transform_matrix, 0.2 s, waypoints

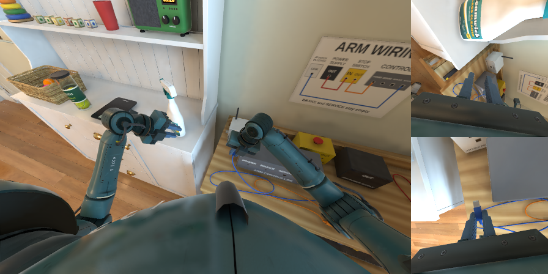R 455 -64 134, 19 20 -96, -12 -97 -22, 14. L 458 176 225, 54 -47 -69, 39 -59 71, 26. Base. Camera 107 11 611, 66 9 -75, 13 -99 0
right matrix: 0.973 -0.121 0.194 0.455 -0.159 -0.968 0.195 -0.064 0.165 -0.221 -0.961 0.134; gripper: 0.014
left matrix: 0.742 0.393 0.543 0.458 0.658 -0.586 -0.473 0.176 0.132 0.708 -0.694 0.225; gripper: 0.026
base: 0.000 0.000 0.000

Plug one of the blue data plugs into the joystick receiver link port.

right matrix: 0.969 -0.147 0.200 0.489 -0.173 -0.977 0.121 -0.043 0.177 -0.152 -0.972 0.113; gripper: 0.000
left matrix: 0.742 0.393 0.543 0.458 0.657 -0.586 -0.475 0.176 0.132 0.709 -0.693 0.225
